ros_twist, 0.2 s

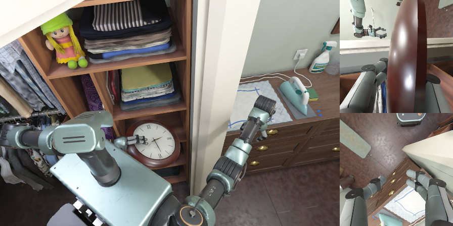R 657 -236 1162, 0 0 -100, 0 100 0, 43, tips 0 -31 145, 12 30 147, -12 30 147. L 330 176 1168, 73 -64 -23, -13 20 -97, 9, tips 0 20 146, 12 -7 146, -12 -6 146. Camera -30 -309 2131, 47 40 -79, 59 -81 -6

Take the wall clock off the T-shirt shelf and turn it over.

right_twist: {linear: {x: -0.002, y: -0.001, z: 0.001}, angular: {x: 0.00, y: 0.00, z: 0.00}}
right_gripper: {position: 0.045}
right_thumb: {thumb_x: 0.000, thumb_y: 0.000, thumb_z: 0.000}
right_index: {index_x: 0.000, index_y: 0.000, index_z: 0.000}
right_middle: {middle_x: 0.000, middle_y: 0.000, middle_z: 0.000}
left_twist: {linear: {x: -0.020, y: 0.037, z: -0.110}, angular: {x: 0.12, y: 0.45, z: 0.16}}
left_gripper: {position: 0.000}
left_thumb: {thumb_x: 0.000, thumb_y: 0.000, thumb_z: 0.000}
left_index: {index_x: 0.000, index_y: 0.000, index_z: 0.000}
left_middle: {middle_x: 0.000, middle_y: 0.000, middle_z: 0.000}
